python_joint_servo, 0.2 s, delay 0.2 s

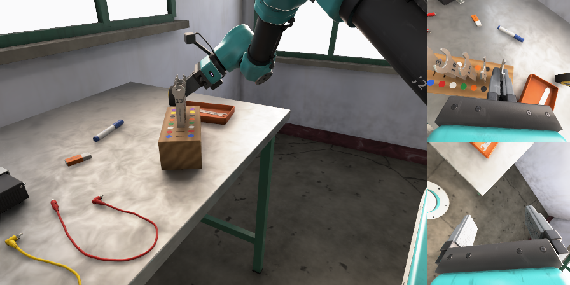R joints 10 6 96 -1 49 97, 554 -456 346, 48 21 -85, 83 -42 36, 94. L joints -30 56 91 -87 66 -52, 749 -24 152, 62 53 -58, 65 -76 0, 2. Camera 209 534 393, 55 -69 -47, -79 -61 -2
right.servo_j([0.175, 0.109, 1.672, -0.010, 0.849, 1.701])
right.gripper.move(0.094)
left.servo_j([-0.522, 0.971, 1.591, -1.523, 1.156, -0.910])
left.gripper.move(0.002)

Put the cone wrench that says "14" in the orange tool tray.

left.servo_j([-0.524, 0.965, 1.591, -1.520, 1.157, -0.915])
left.gripper.move(0.000)
